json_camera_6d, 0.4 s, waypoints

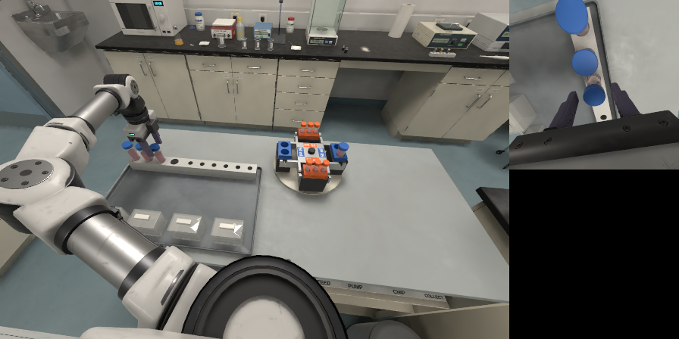R -362 -81 704, 0 64 77, 12 -77 63, 56. Base. Head 6 50. Camera 610, 0 -64 -77
{"arm": {"position": [-0.362, -0.081, 0.704], "rotation": [-0.993, -0.090, 0.074, 0.117, -0.766, 0.632], "gripper": 0.056}, "base": [0.000, 0.000, 0.000], "head": [0.105, 0.874]}

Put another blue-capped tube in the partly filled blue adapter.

{"arm": {"position": [-0.362, -0.081, 0.704], "rotation": [-0.993, -0.091, 0.073, 0.117, -0.767, 0.631], "gripper": 0.016}, "base": [0.000, 0.000, 0.000], "head": [0.105, 0.874]}
